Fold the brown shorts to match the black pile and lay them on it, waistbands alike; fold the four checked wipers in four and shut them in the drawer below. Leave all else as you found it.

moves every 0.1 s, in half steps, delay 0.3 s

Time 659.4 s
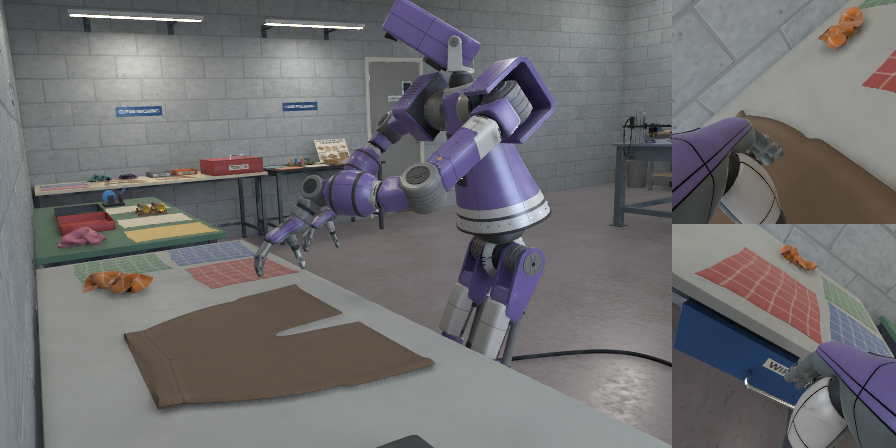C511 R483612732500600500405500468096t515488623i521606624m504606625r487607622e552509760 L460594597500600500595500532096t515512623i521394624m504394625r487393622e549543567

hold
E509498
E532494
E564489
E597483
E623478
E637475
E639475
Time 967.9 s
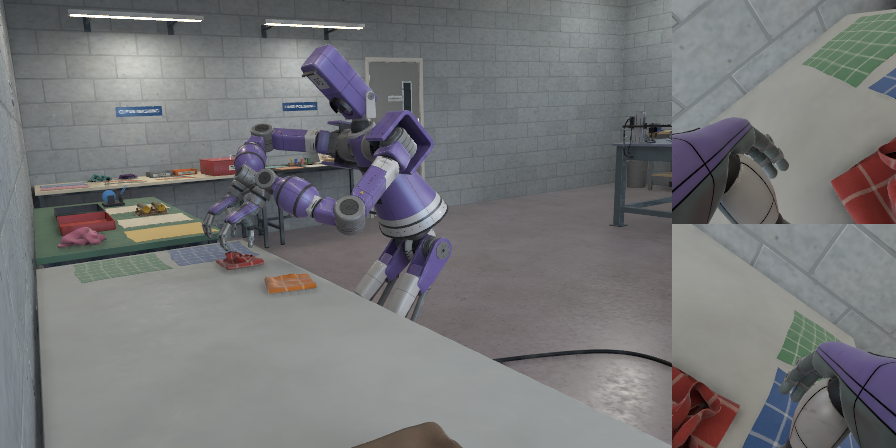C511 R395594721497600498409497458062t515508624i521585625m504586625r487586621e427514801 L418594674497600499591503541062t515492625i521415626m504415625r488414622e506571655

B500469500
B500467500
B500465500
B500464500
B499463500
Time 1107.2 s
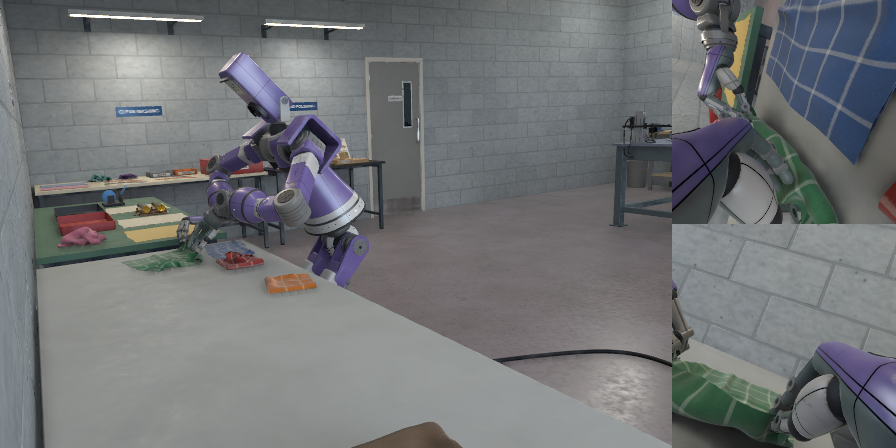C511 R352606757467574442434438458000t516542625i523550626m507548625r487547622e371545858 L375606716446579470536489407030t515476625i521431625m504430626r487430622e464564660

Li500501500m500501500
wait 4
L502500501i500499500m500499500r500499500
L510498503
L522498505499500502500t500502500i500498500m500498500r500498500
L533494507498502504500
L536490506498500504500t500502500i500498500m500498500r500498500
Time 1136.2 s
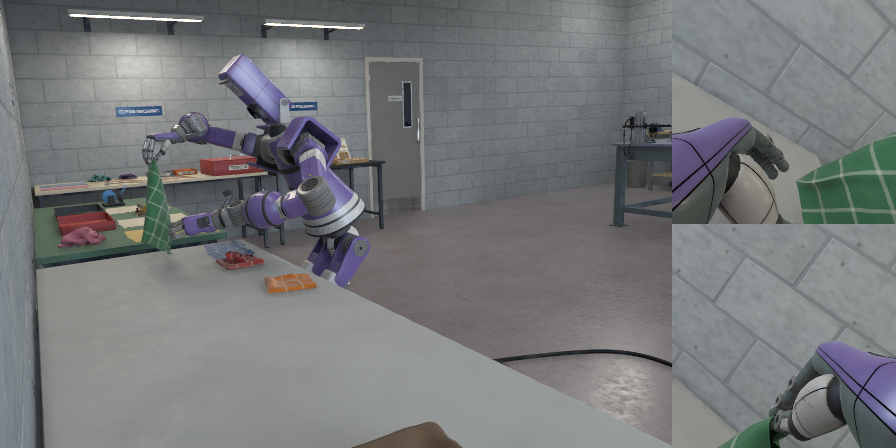C511 R338527729462587468434450443000t516543625i522551626m507548625r487547622e356505833 L367583700435533568573501569061t515491624i521415626m504416625r487415622e483556655

hold
hold
hold
hold
hold
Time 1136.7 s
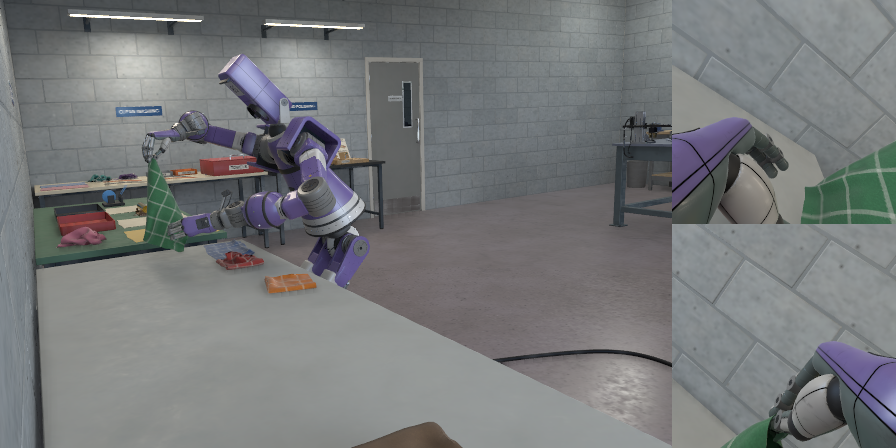C511 R338526729462587468434450444000t516543625i522551626m507548625r487547622e356505832 L367583700435531569573499569062t515492624i521415626m504415625r487414622e483556655

hold
hold
hold
hold
hold
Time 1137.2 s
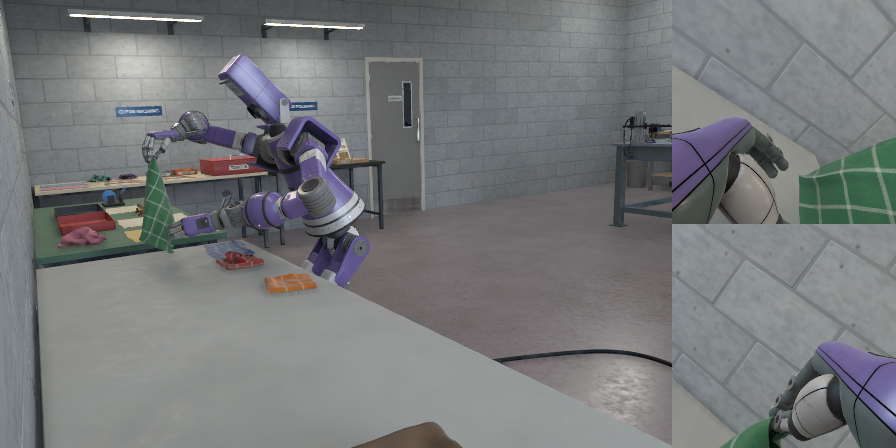C511 R338526729462587468434450444000t516543625i522551626m507548625r487547622e356505832 L367583700435531569573500569062t515492624i521415626m504415625r487414622e483556655

hold
hold
hold
hold
hold
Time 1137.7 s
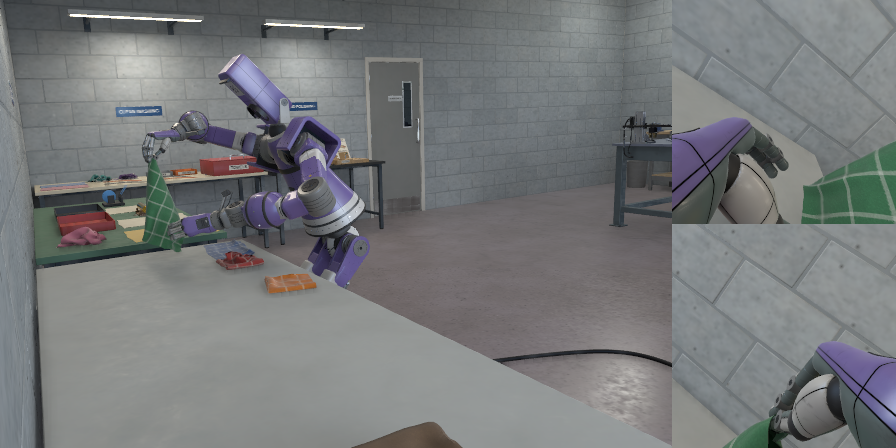C511 R338526729462587468434450444000t516543625i522551626m507548625r487547622e356505832 L367583700435531569573500569062t515492624i521415626m504415625r487414622e483556655

hold
hold
hold
hold
hold
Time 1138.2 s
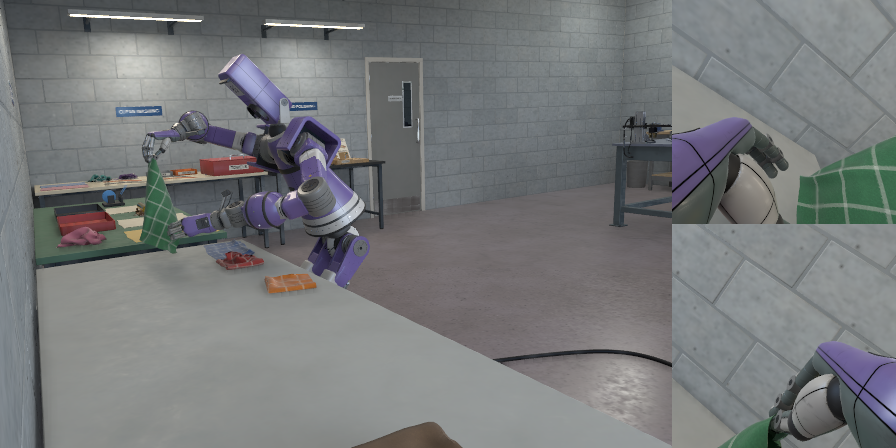C511 R338526729462587468434450444000t516543625i522551626m507548625r487547622e356505832 L367583700435531569573500569062t515492624i521415626m504415625r487414622e483556655

hold
hold
hold
hold
hold
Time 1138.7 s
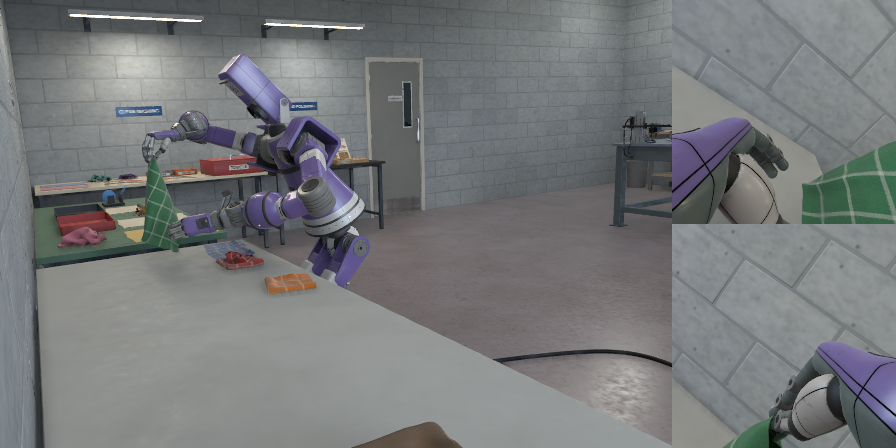C511 R338526729462587468434450444000t516543625i522551626m507548625r487547622e356505832 L367583700435531569573500569062t515492624i521415626m504415625r487414622e483556655

hold
hold
hold
hold
hold
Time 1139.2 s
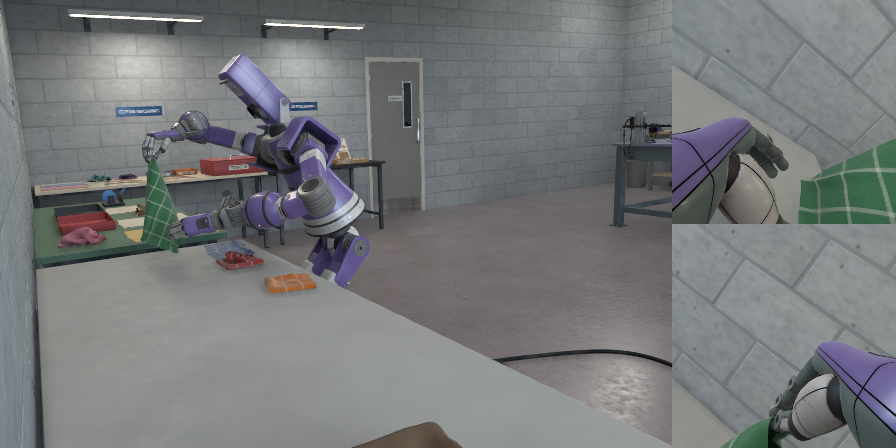C511 R338526729462587468434450444000t516543625i522551626m507548625r487547622e356505832 L367583700435531569573500569062t515492624i521415626m504415625r487414622e483556655

hold
hold
hold
hold
hold
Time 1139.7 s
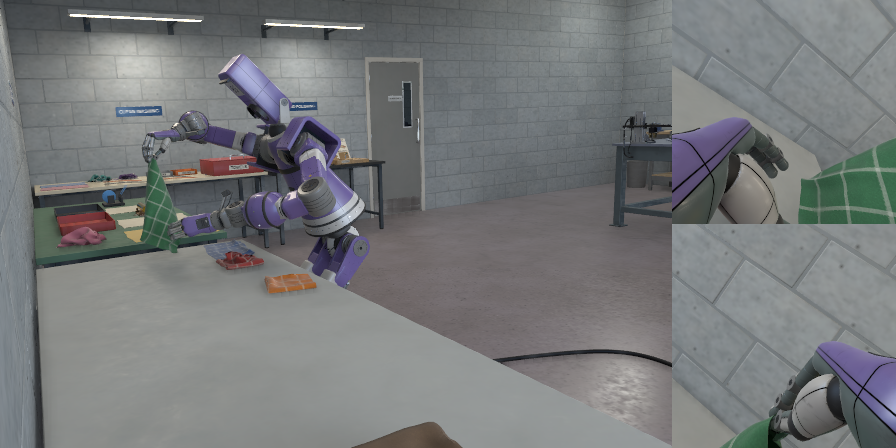C511 R338526729462587468434450444000t516543625i522551626m507548625r487547622e356505832 L367583700435531569573500569062t515492624i521415626m504415625r487414622e483556655

hold
hold
hold
hold
hold
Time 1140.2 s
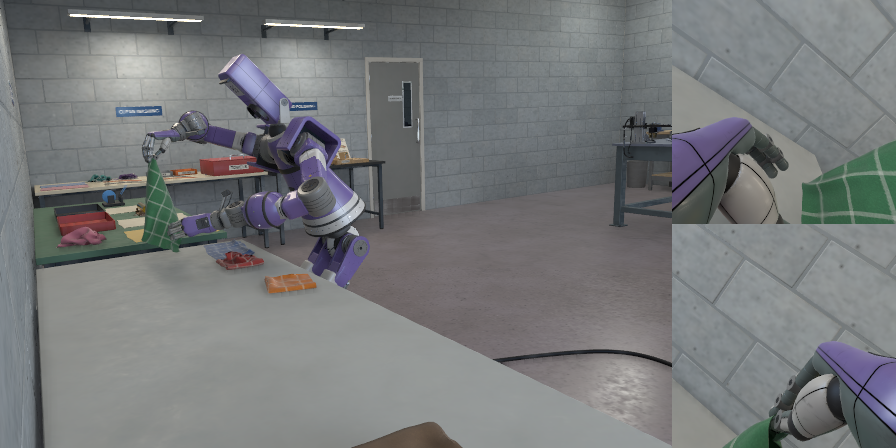C511 R338526729462587468434450444000t516543625i522551626m507548625r487547622e356505832 L367583700435531569573500569062t515492624i521415626m504415625r487414622e483556655

hold
hold
hold
hold
hold
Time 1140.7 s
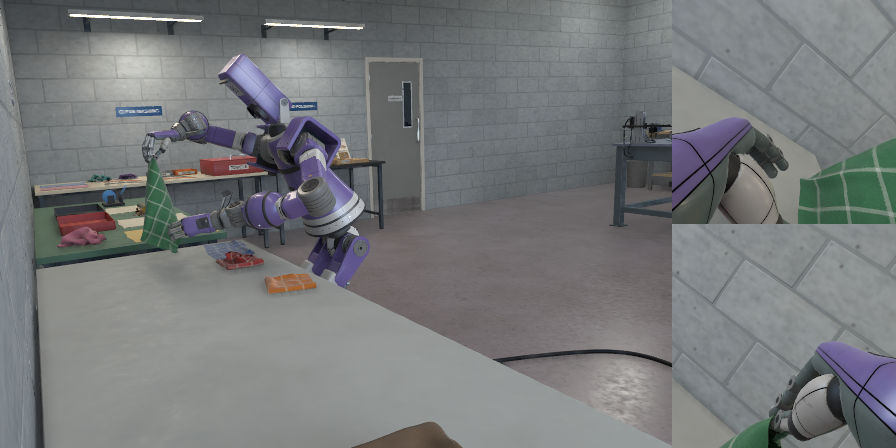C511 R338526729462587468434450444000t516543625i522551626m507548625r487547622e356505832 L367583700435531569573500569062t515492624i521415626m504415625r487414622e483556655

hold
hold
hold
hold
hold
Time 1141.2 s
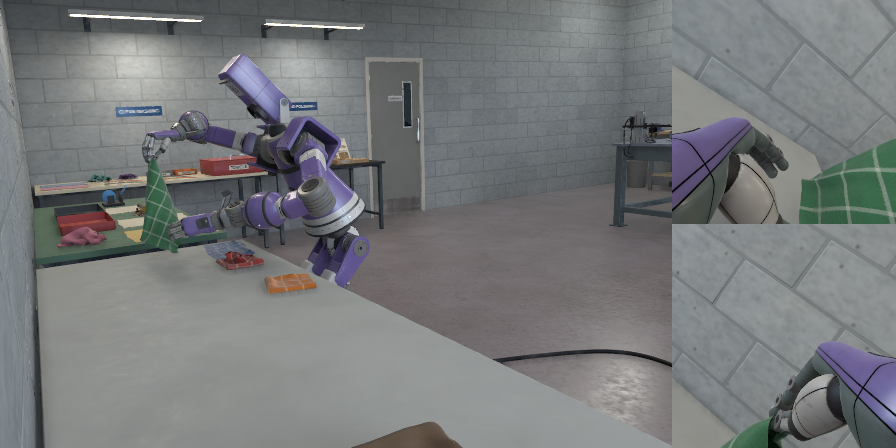C511 R338526729462587468434450444000t516543625i522551626m507548625r487547622e356505832 L367583700435531569573500569062t515492624i521415626m504415625r487414622e483556655

hold
hold
hold
hold
hold
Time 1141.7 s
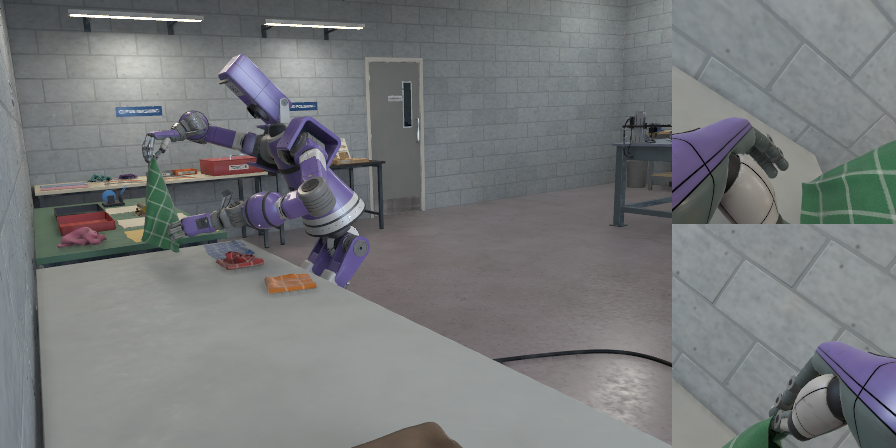C511 R338526729462587468434450444000t516543625i522551626m507548625r487547622e356505832 L367583700435531569573500569062t515492624i521415626m504415625r487414622e483556655

R501498503500494500500
R500498504497486501500
R499498506497480501500
R499498506497476501500
R500496509497472501500
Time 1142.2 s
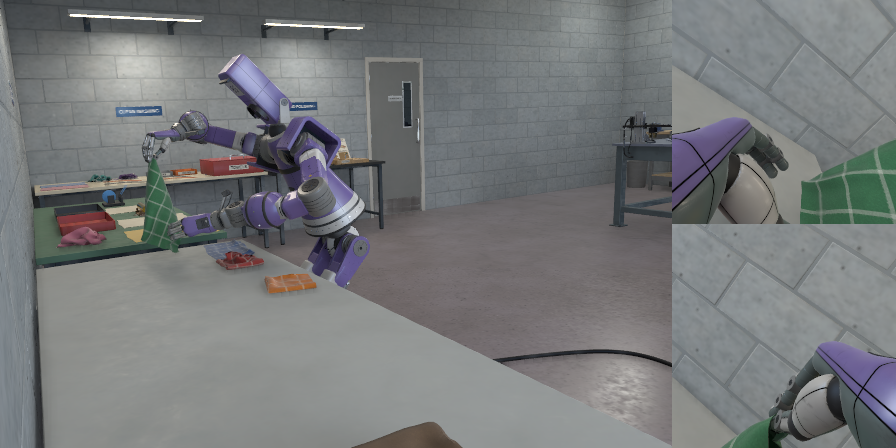C511 R338526729463586466437449441000t516543625i522551626m507548625r487547622e357506835 L367583700435531569573500569062t515492624i521415626m504415625r487414622e483556655

R499496511497468501500
R500496509497468501500
R500498509497468501500
R501498507497470501500
R501496507497468501500
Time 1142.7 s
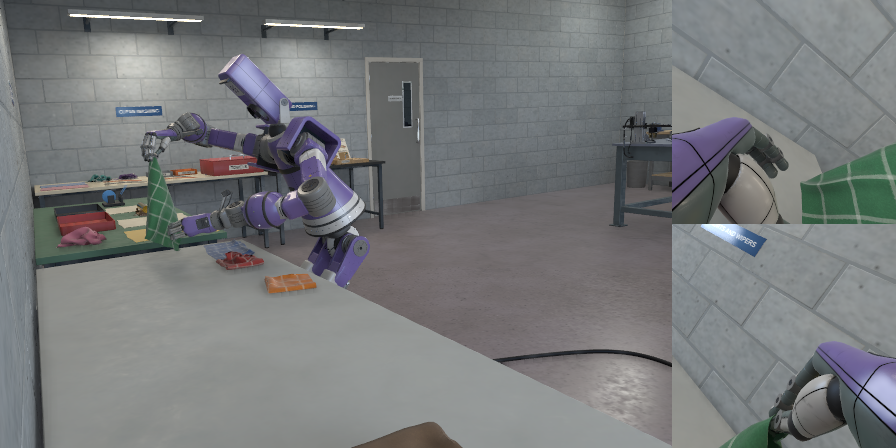C511 R338525731473585455455448428000t516543625i522551626m507547624r487547622e360510845 L367583700435531569573500569062t515492624i521415626m504415625r487414622e483556655

R502496508497468501500e511496517
R501496507497468501500
R502496505497470501500
R503498504497470501500
R504498502501468503500
